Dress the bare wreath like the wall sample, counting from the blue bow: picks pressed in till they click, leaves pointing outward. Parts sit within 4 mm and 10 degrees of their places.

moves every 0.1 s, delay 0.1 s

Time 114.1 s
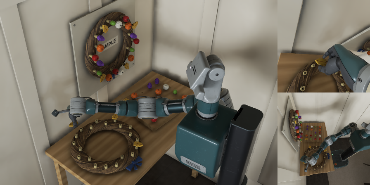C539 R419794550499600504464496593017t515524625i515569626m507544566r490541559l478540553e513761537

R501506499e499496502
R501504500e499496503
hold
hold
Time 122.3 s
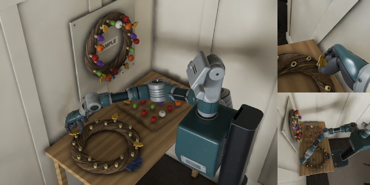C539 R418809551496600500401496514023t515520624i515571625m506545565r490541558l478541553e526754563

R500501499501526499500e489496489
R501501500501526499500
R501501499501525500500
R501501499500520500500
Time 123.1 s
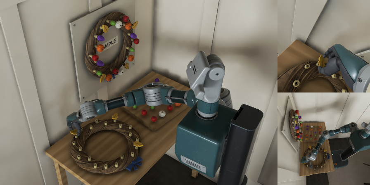C539 R418809551497600503423496564023t515520624i515572625m506545565r490541558l478541553e521754556

R500503498t500501500i500498500
Rt500499500i500501500
R501501499t501498500i500501500
R501500499t500498500i500502500
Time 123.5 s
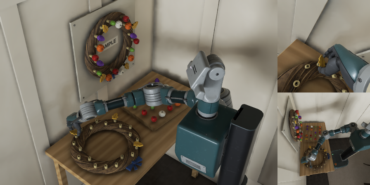C539 R418809551497600503423496564024t515520624i514573626m506545565r490541558l478541553e521754556

R501498499t500497500i500502500
R500494499t500494500i500506500m500500501r500500501l500499501
R500490499i500507500m500499505r500500502
R500490499m500500506l501497503
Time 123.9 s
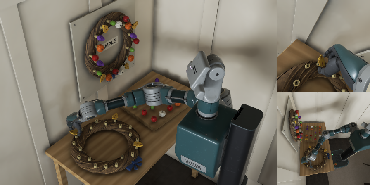C539 R418808551497600503423496564029t515516624i514576626m506545565r490541558l478541553e521754556

R500493499m500500506r500500502l501498503
R500496499m500500504r500500502l501499503
Rm500499503r500500502
Rr500500502l500500502
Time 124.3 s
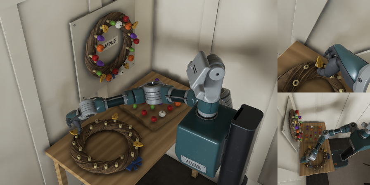C539 R418805551497600503423496564035t515513624i514581626m506544572r490541561l479539556e521753557

Rr500500502
R502501497r500500502l500500502
R508500492r500500502
R514500487
R517501485r500499501e505500508
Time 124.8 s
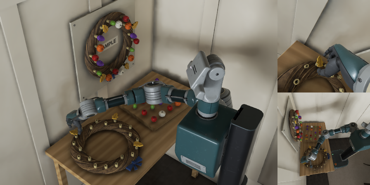C539 R419805550497600503423496564035t515512624i514581626m506543574r490541564l478539559e521753557

R516503486r500499501e505499507
R510505490500500499500
R505509495
R502510497
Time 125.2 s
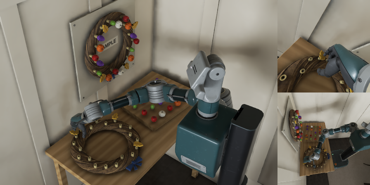C539 R425806545497600503423496564035t515512624i514581626m506543574r490540566l478539559e524754560

R501509498
R501510499i501500500
R501512499
R501512499
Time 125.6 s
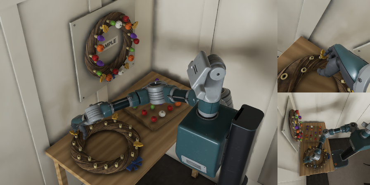C539 R425808545496600503423495564035t515512624i514581625m506543574r490540566l478539559e524755560

hold
hold
hold
R501498499i502500501
R501487500
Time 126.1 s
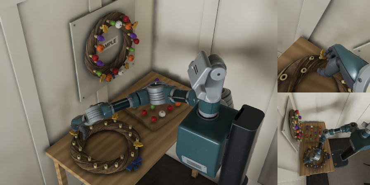C539 R425808545495600504423494564034t515512624i514581625m506543574r490540566l478539559e524756560

R505479504
R513478509i499500500
R524484521500498500500e522490527
R534489531500496500500e534491535
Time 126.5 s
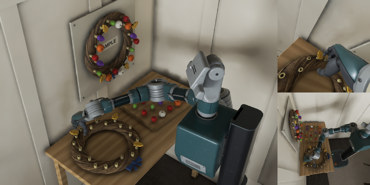C539 R427801547497600503423496564035t515512624i516581626m506543574r490540566l478539559e526753563

R541493539500494500500e544493538
R544495541499494500500e550494536
R545498542500494499500e552493532
R545500541500494499500e553492527
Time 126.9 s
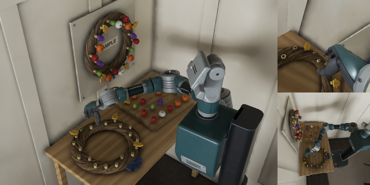C539 R443798562496600503419495558035t515512624i515581626m506543574r490540566l478539559e544750578

R545502541500493500500e555491523
R545503541500493500500
R545505541499494500500
R544506541499494500500
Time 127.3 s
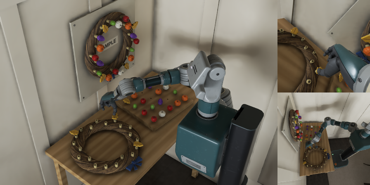C539 R462798581496600503414495550035t515512624i515581626m506543574r490540566l478539559e568747588

R544508542500494500500
R542509542500494500500
R539510543500494500500e538487501
R533510543500493500500e528488500
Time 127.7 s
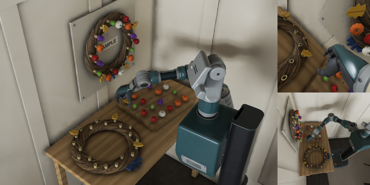C539 R481801599496600502409496542035t515512624i515581626m506543574r490540566l478539559e589744590

R519508539500494500500e512493500
R504508532500495500500
R490506523500496500500
R484505516500497500500
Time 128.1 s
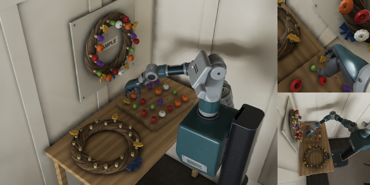C539 R490805615496600501406496534035t515512624i515581626m506543574r490540566l478539559e595742590

R486502510
R492501506
R496501502
R498501500
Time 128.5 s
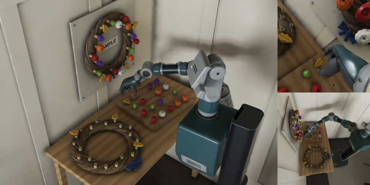C539 R484806621496600501405496532035t515512624i515581626m506543574r490540566l478539559e588744590

hold
hold
hold
R499510500501500500500
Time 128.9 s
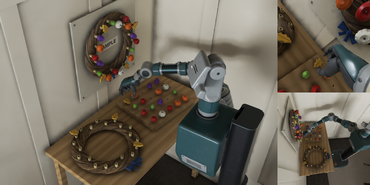C539 R484807621496600501405496532035t515512624i515581626m506543574r490540566l478539559e587744590

R498518502
R498521502
R498516501500500501500
R499512499
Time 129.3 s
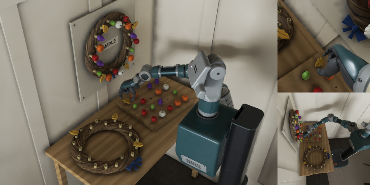C539 R483813623496600501405496532035t515512624i515581626m506543574r490540566l478539559e585746590

R500508499
hold
hold
hold
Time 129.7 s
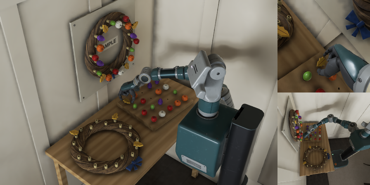C539 R483816623496600501405495532035t515512624i515581626m506543574r490540566l478539559e584748589

Rt500506501i500495500
Rt500511501i500489500
Rt500504500i500496500
Ri500498500
Rt500503500i500496500
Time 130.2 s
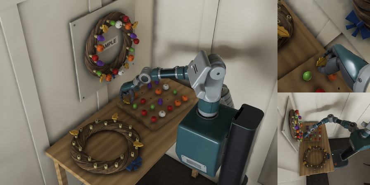C539 R483816623496600501405495532024t515519625i515575626m506543574r490540566l478539559e584748589

Rt500504499i500494499
Rt501507499i501492499m500500497r500500497l501501498
Rt500502499i500496499m500501500r500500501l501500500
Rt500506499i501493499m500500499r500500499l500500499
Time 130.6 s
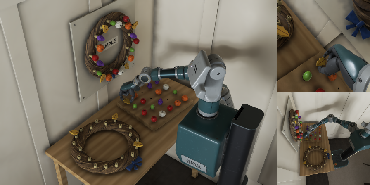C539 R483816623496600501405495532021t515521624i515572625m506543572r490540564l479539558e584748589

Rm500500497r500501498l500500498
Rr500500497
Rm500500497r500500497l501501497
Rm500500497r500500497
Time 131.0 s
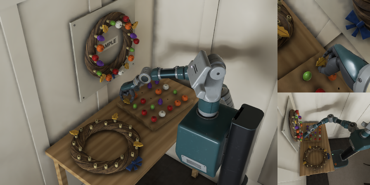C539 R483816623496600501405495532021t515521624i515571625m506543569r490540562l479539556e584748589

Rl500501498
Rt500507499m500501498r500501498l500501498
R500496499t501507499m500501498r500501498
R500488499
R504479495
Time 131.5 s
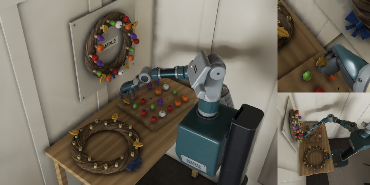C539 R483815623496600501405496532022t515521624i515571625m506544566r490541559l479541553e584748589

R512474489501501500500
R516475481501504500500
R516482471500506500500e524487501
R510488458499508500500e516489501
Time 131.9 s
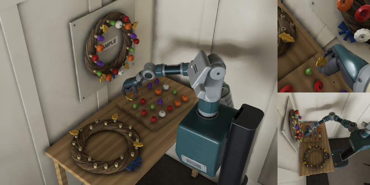C539 R487805617495600502407495535022t515521624i515571625m506544566r490541559l479541553e592743590

R501490445500509499500e506496500
R492489437500510499500e494503500
R488489435500510499500e482507500
R485490435500510500500e472509500
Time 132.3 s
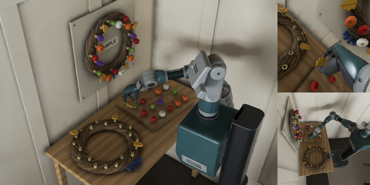C539 R487800595496600503412495547022t515521624i515571625m506544566r490541559l479541553e595742590

R484490435500510500500e464510499
R484491435500510500500e456512496
R484492435500510499500e449512493
R484493435500510499500e443512488
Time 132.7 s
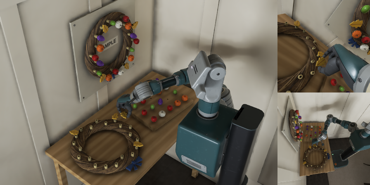C539 R480796568496600503420494560022t515521624i515571625m506544566r490541559l479541553e580747590

R483493435500510499500e439513482
R483494435500510499500e436513475
R484496435500510500500e436512468
R484497436500510500500e438511461
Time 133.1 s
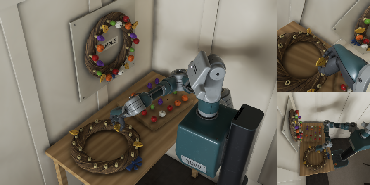C539 R472793540497600503430495571022t515521624i515571625m506544566r490541559l479541553e555753582

R484497435500510499500e438503456
R484498437500510499500e440488455
R484499440501510500500e445475457
R487501450501508500500e456473461
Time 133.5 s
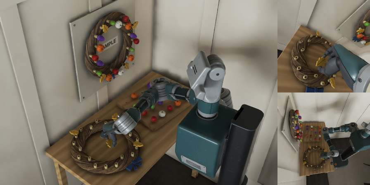C539 R465791514497600504441495581022t515521624i515571625m506544566r490541559l479541553e529754565

R491504463500506500500e470480469
R496506479e484486482
R499508491e493490493
R500507498500500500500e497492499
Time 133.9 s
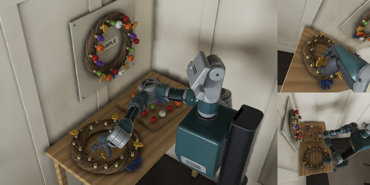C539 R462793500497600504447495585022t515521624i515571625m506544566r490541559l479541553e515746552

R500505500e498492500
R500503499e499492502
R501502499
hold
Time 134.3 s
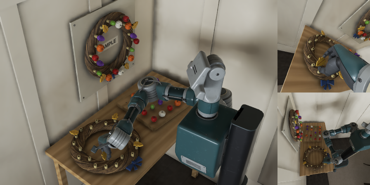C539 R462795500497600504447495585022t515521624i515571625m506544566r490541559l479541553e514744551

hold
hold
R500510498499498500500e499495500
R499519497499496499500e499491502
R499522498500496499500e499496500
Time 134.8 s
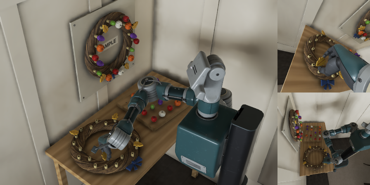C539 R462796500497600504446495584022t515521624i515571625m506544566r490541559l479541553e514743552

R500520498500497500500e500502499
R501517498
R501513499
R501510499
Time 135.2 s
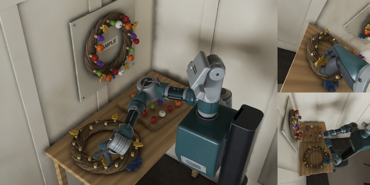C539 R461804500498600504442496582022t515521624i515571625m506544566r490541559l479541553e514744551

R500508499
hold
R501502499
hold
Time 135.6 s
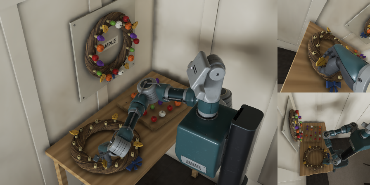C539 R461807499497600504442496582022t515521624i515571625m506544566r490541559l479541553e514745551

hold
hold
hold
hold
R500502499
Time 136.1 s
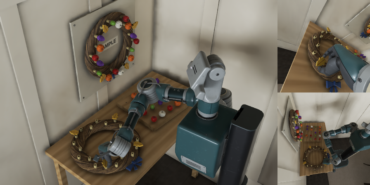C539 R461807500497600504442496582021t515521624i515571625m506544566r490541559l479541553e514745551

hold
hold
R501501499
hold
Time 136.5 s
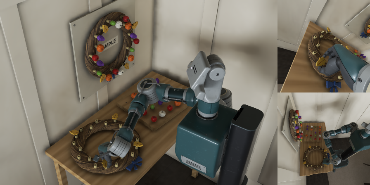C539 R461808500497600504442496582021t515521624i515571625m506544566r490541559l479541553e514746551

hold
hold
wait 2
R501505499
R501508499
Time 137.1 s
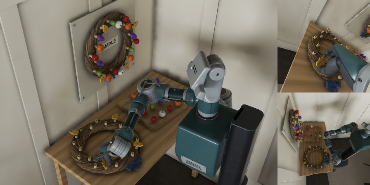C539 R461808500497600504442496582021t515521624i515571625m506544566r490541559l479541553e514746551

R501507499
R500503498
hold
hold
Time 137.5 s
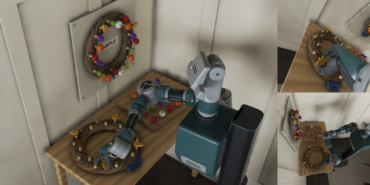C539 R461810500497600504442496582021t516522624i515572626m506544566r490541559l479541553e514747550

R501502499t501504500i500494499
R501503499t500501500i500498500
Rt500499500i501500500
Rt500498500i501501500
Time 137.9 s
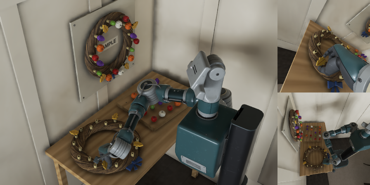C539 R461810500497600504442496582022t515522624i515573626m506544566r490541559l479541553e514747550

R500500499t500497500i500501500
R500498499t500497500i500502500
R500494499t500494500i500505500m500500501r500500501l500500501
R500491499t500493500i500507500m500499505r500498503l500498503
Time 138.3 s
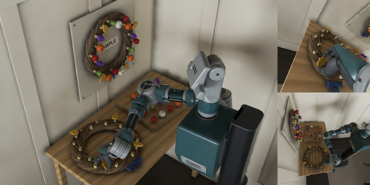C539 R461810499498600503442496582026t515519624i515576626m506544566r490541559l479541553e514747550

R500491500m500500506
R500493500i500502500m500500506r500498503l501498503
Rm500500504r500500502l501499502
R501499499r500500502
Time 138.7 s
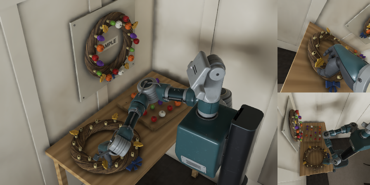C539 R461806499497600503442496582035t515513624i515581626m506544572r490539563l479539557e514745551

Rr500500502l500500502
Rm500500501
R501501499r500501502
R504501494l500501501
R508501488
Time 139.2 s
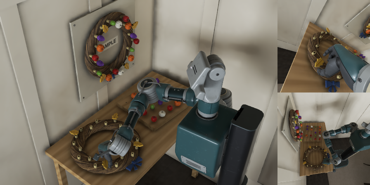C539 R462806499498600503443496582035t515512624i515581626m506544574r490540565l479538559e514745551

R509501485e495499492
R509502486e495497493
R506505491e497500495
R503508495
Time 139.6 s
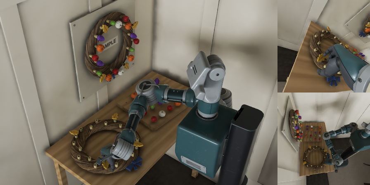C539 R465806494497600503442496582035t515512624i515581626m506544574r490540566l479539560e512746548

R501510498
R501509499
R501511499
R501513499
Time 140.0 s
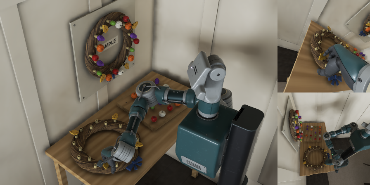C539 R465808493496600504443494582035t515512624i515581625m506544574r490540566l479539560e512747547

hold
R502512500
Ri501499500
hold
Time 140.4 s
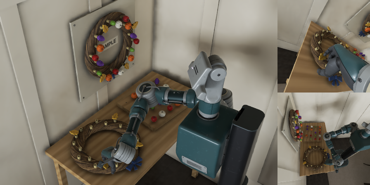C539 R465809493495600505443493582035t515512624i515582625m506544574r490540566l479539560e512748546

R501509499t500501500
R501498499t500506500i501494501m500500499
R500487501t500513499i501487500m500500497r500500497l500500498
R502479507t501519497i502480497l501500497
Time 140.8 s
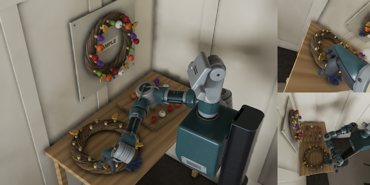C539 R465808493497600505442494582031t515515624i515579625m506544574r490540566l479539560e512748546

R507479515t500496500i500504500m500500501r500500501l500500501e507483519
R514485531i499510501l500500502e516483531
R519489544l500500502e527484544
R523494554e536485549
